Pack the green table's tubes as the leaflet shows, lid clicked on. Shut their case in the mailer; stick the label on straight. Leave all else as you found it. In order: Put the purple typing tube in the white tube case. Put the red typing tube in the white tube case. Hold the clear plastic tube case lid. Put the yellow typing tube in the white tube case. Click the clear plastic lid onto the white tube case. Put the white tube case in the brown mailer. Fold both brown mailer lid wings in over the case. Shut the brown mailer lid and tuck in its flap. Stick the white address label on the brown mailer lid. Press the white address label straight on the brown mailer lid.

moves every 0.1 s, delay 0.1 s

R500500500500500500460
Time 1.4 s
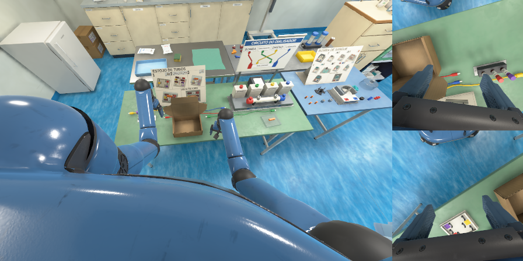C562 R537699345500600500405500530094e549645266 L432679375500600500405500530094e445644300

R497504497500496500460 L505503491503499500500
R493512492500491500460 L513508478507496499500
R489518488500486500460 L521512467510494498500
R487520486500483500460 L525514460512493498500
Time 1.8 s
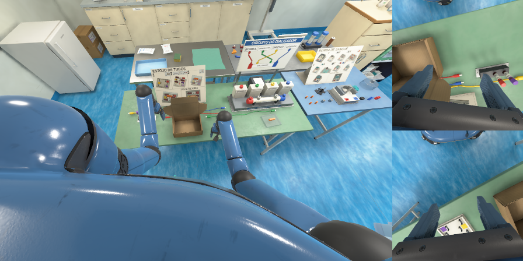C562 R535703342500600500402500521067e549645264 L436682368501600507404499526094e447647292

R488519487500484500466 L525515457513493498500
R490517489500487500500 L525515457513493498500
R493510494501492500500 L525515458513493498500
R497504498 L526516458513493497500
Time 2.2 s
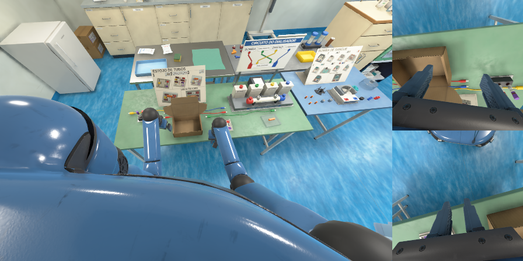C562 R530711338500600500400500499026e547647261 L447689350501596527401497515094e452654262

R500501500500499500500 L526515458513493497500
R500500500 L525514458513492498500
L522513462512493498500
L517510469510495498500
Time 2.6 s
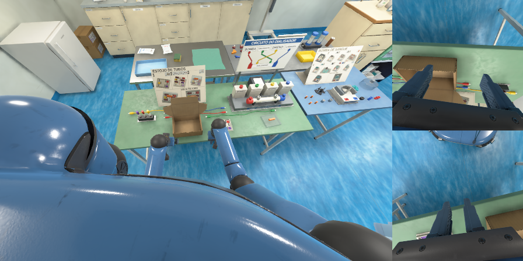C562 R530711338500600500400500497026e547647260 L458695331500589546400498503094e449648229

L511506481507497498500
L504503493
hold
hold
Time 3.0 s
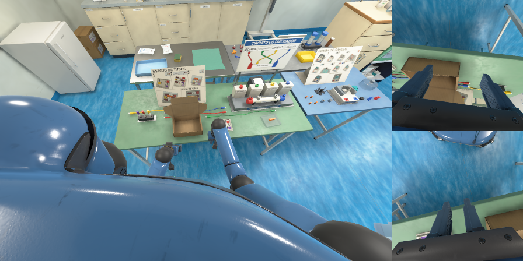C562 R530711338500600500400501497026e548647260 L462697325500585553400500499094e440642217

L501500500
hold
R500499499
R500499499
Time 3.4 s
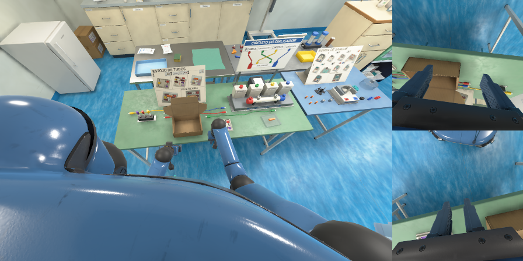C562 R530711338500600500400500497026e547647260 L462697324500585553400500499094e439642217

hold
hold
hold
B504497501
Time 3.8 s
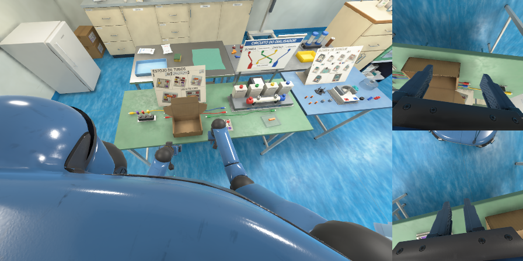C562 R530711338500600500400500497026e547647260 L462698324500585553400500499094e439642217

B510492503
B517487505
B522483507
B528479509
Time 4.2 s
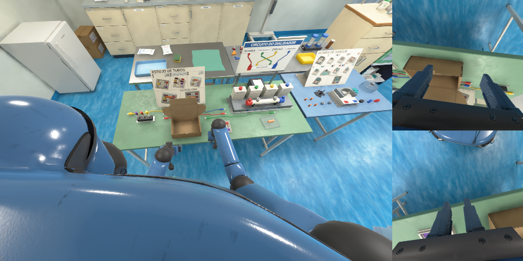C562 R531711338501600501400501497026e548647260 L463697325500585553400501499094e439642217

B532476510
B535473511
B537472512
B538471512
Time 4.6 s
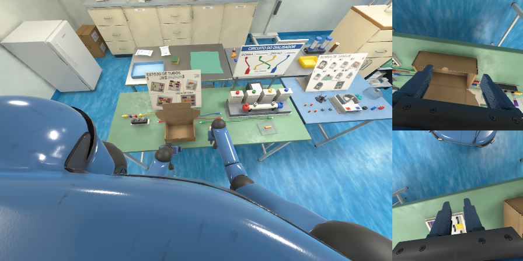C562 R530711338500600500400500497026e545647258 L462698324500585553400500499094e437642216

B538472512
B536473511
B534474510
B530477510
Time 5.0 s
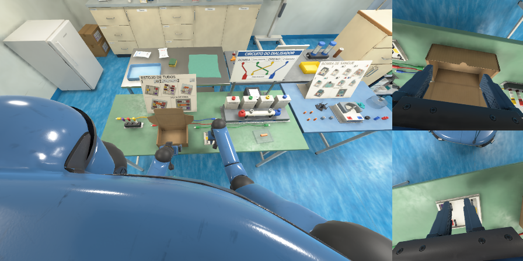C562 R530711338500600500400500497026e545647258 L462698324500585553400500499094e437642216

B526480509
R498499498500500500500 B520484506
B514489504
B508495503
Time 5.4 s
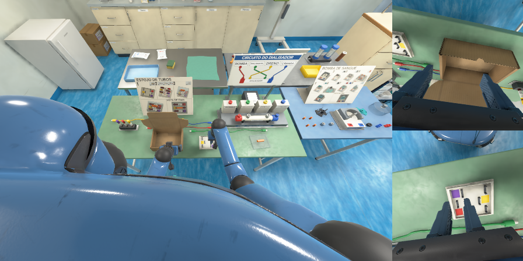C562 R529711337500600500400500497026e546647258 L462698324500585553400500499094e438642216

R498498499
hold
hold
hold
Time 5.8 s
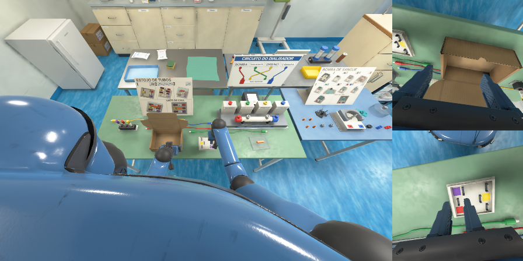C562 R530711338500600500400500497026e548647260 L462698325500585553400500499094e440642217

hold
hold
hold
hold
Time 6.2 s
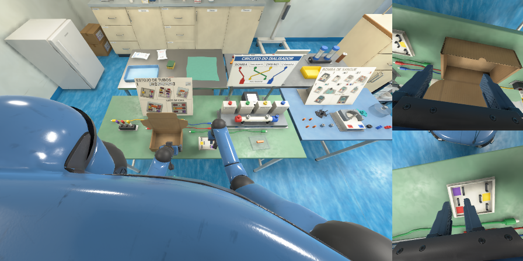C562 R530711338500600500400500497026e547647260 L462697324500585553400500499094e439642217

hold
R510499500500494500514 L489493512498499500500
R523498501500489500500 L479487526497499501500
R531498502500486500500 L473483533496499502500
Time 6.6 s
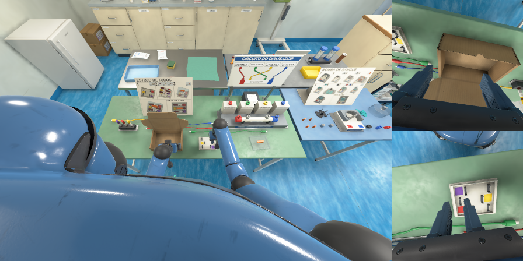C562 R533711338500600500400500491026e549647260 L459696329499586551400500498094e443643219

R534498503500483500500 L468480534495498502500
R535497503500482500500 L463478532495498501500
R534497502500483500500 L459479528496499500500
R533497501500483499500 L454481522497499500500
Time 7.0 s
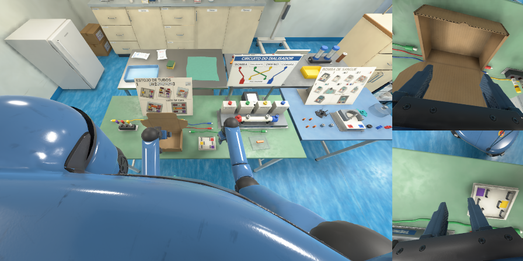C562 R548710339500600500406500466040e552648258 L443687342497589545400498497094e454650235

R533496501500482499500 L452482517497499500500
R534496502500482500500 L450486513497500500500
R535497502500483500500 L449491511
R535498502500483499500 L448496509500500499500
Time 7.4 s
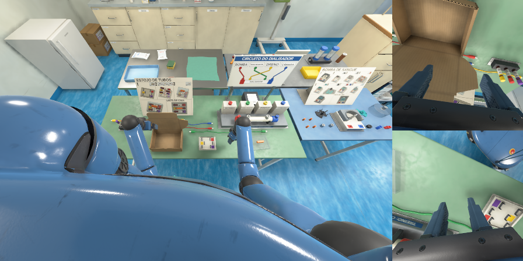C562 R564708340500600500419500442040e557648260 L422680350498591542400499497094e454653255

R535497502500483499500 L447501507
R534497502500483500500 L447507504500500500500
R534497501500482500500 L448513502501501500500
R534496502500482499500 L449518501502501500500
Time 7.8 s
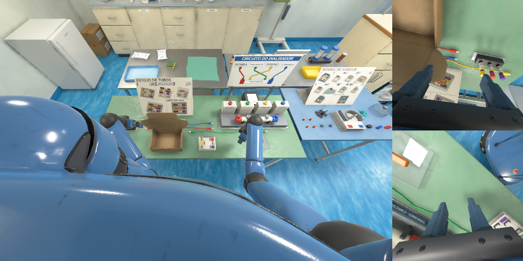C562 R579707340499600500437500422040e562646262 L398681353500591542400501497094e446653267

R534497502500483499500 L451521501502500501500
R535497502500483500500 L453524502502500501500
R535497502500482500500 L456527501503501501500
R534497502500482500500 L462525501
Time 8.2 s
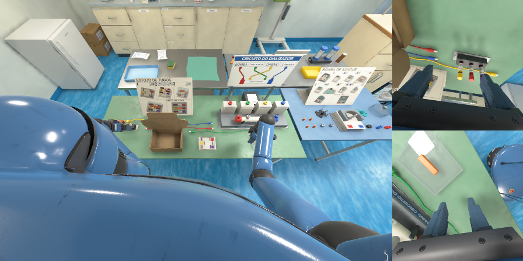C562 R593706341500600500457500410040e568644266 L379690353501589545400501499094e437651274

R534497502500483500500 L471519501501500501500
R535496502501483499500 L485510500501500501500
R534497501500483499500
R528498501500486500500
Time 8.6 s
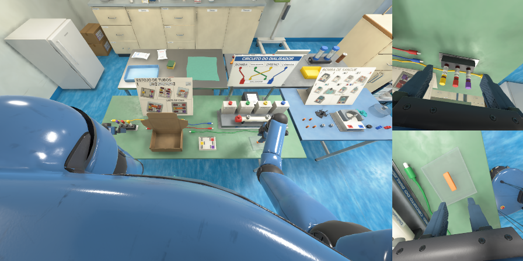C562 R610705342500600500487500401040e575640270 L366698353500588547400501500094e429649277

R522497501500489500500
R512498500
hold
hold
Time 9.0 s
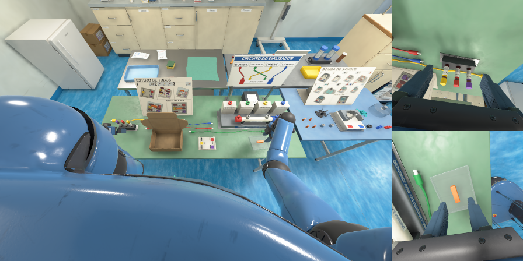C562 R618704343500600500500500400040e580637273 L366698353500588547400500500094e429649277

hold
hold
hold
R500501501
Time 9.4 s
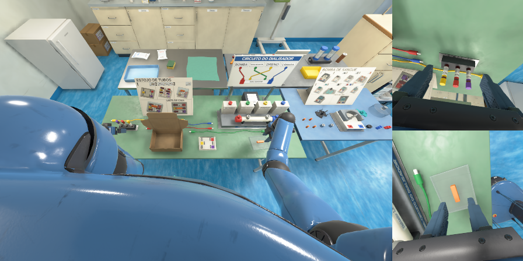C562 R618704343500600500500500400040e580637273 L366698353500588547400500500094e430649277

hold
hold
L500500500
hold
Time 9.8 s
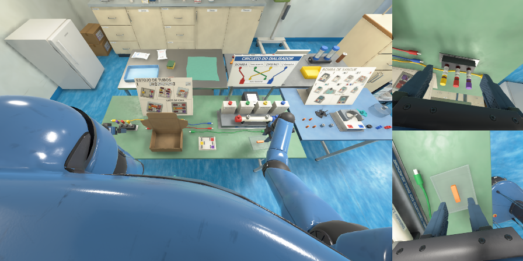C562 R618704343500600500500500400040e580637273 L366698353500588547400500500094e429649277

hold
R501502500 L500501500
R501507500e500508499 L500507500e500508500
R500512500e500515499 L500512500e500514500
R499512500500499500500e499515499 L500512500e500514500
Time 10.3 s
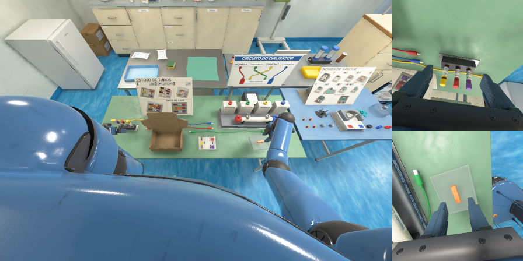C562 R618705343500600500500500400040e580637273 L366699353500588547400500500094e429649277

R500506500e500508499 L500506500e500507500
hold
hold
hold
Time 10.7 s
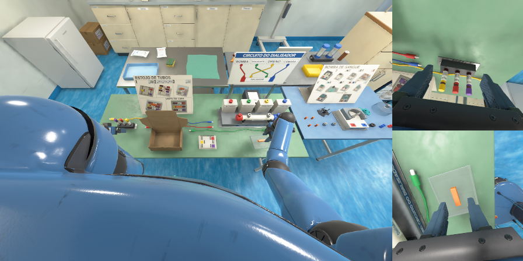C562 R618704343500600500501500400040e580637273 L366698353500588547400500500094e429649277

hold
L496504506506500500460
L491509511512500500460
L488511514515500500460
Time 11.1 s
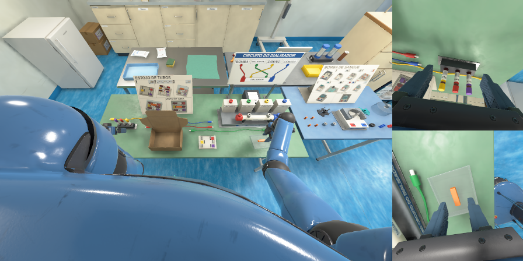C562 R618704343500600500501500400040e580637273 L365699354500586550400500500094e429649277

L487511516518500500500
L486511516519500500500
L486510515519500501460
R500500500 L486510516518500501461
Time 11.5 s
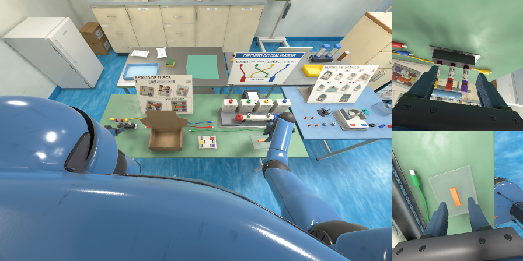C562 R618704343500600500501500400040e580637273 L360704361501571571400501500069e425648277

L486510516517500500500
L490510519512499500500
L495509522507499500500
L498507521
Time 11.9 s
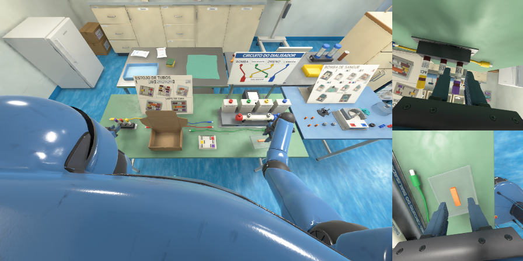C562 R618704343500600500501500400040e580637273 L355709369500552585400500500030e416643282

L500505517
L500503509
L500501503
hold
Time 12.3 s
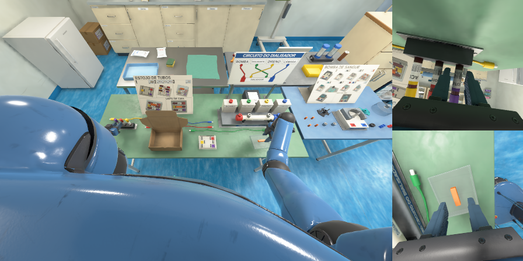C562 R618704343500600500501500400040e580637273 L354712376500550587400500500030e409638288

L501500499500500500482
hold
hold
hold
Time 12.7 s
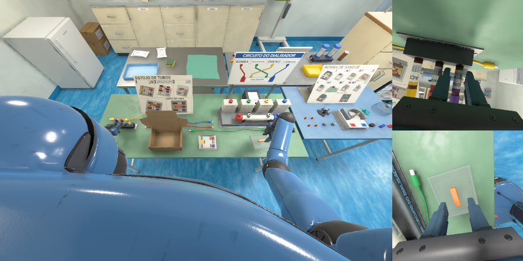C562 R618704343500600500501500400040e580637273 L354712376500550587400500500028e409638288

hold
hold
hold
hold
L499484500
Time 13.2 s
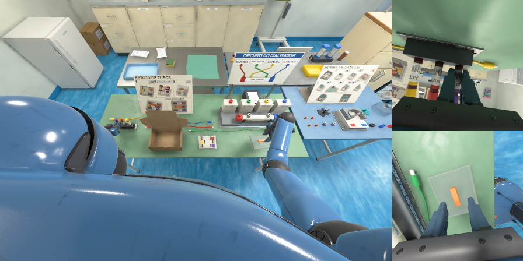C562 R618704343500600500501500400040e580637273 L354712376500550587400500500015e409638288

L500467500
L501457499
L504454497500501501500
L514463490496505504500
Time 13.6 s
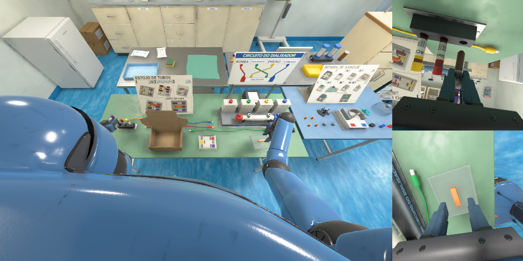C562 R618704343500600500501500400040e580637273 L354697376500550586400500500015e417643283

L525476482492509507500
L531487478490511509500
L534494478489512509500
L538498480488512509500
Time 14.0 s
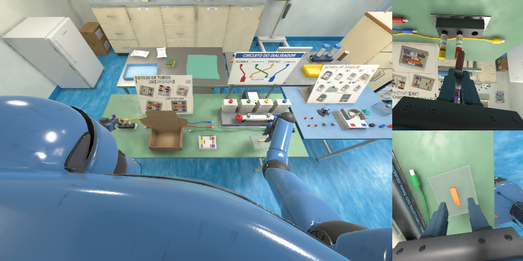C562 R618704343500600500501500400040e580637273 L365687368504561579401489513015e427648277

L541499483488512509500
L544499485489512509500
L546499486489511509500
L549500487489511509500
